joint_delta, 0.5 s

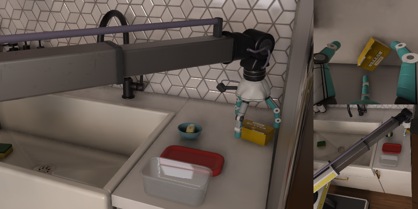R joints -48 269 272 3 -84 -21, 710 763 63, 4 12 -99, 36 93 12, 130, tips 0 -73 147, 63 36 147, -63 36 147. Torso joints 738. Camera 773 -163 495, -34 86 -39, 93 37 0

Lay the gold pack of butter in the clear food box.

R500500500500500500501t500500500i500500500m500500500 T494
